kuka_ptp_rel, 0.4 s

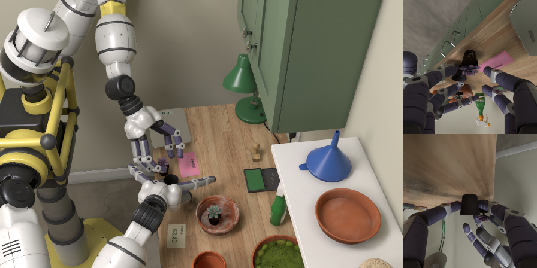R joints 50 67 -42 132 107 -48 -114, 550 -161 55, 20 86 -47, -97 23 0, 43, tips 29 -34 229, 29 35 237, -29 160 210, -29 -160 210. L joints 147 10 -120 127 -92 34 172, 531 -100 88, 46 -39 -80, 64 77 0, 73, tips 29 49 235, 29 -49 235, -29 -48 234, -29 49 235. Torso joints 491. Camera 633 -1352 1559, 2 69 -73, 100 -4 -1

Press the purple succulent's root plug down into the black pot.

R: GRIP(27.8)
L: GRIP(68.8)
L: SET_thumb({thumb_x 0.0, thumb_y -6.4, thumb_z 0.0})
L: SET_index({index_x 0.0, index_y 6.4, index_z 0.0})
L: SET_middle({middle_x 0.0, middle_y 5.7, middle_z 0.5})
L: SET_ring({ring_x 0.0, ring_y -5.7, ring_z -0.8})
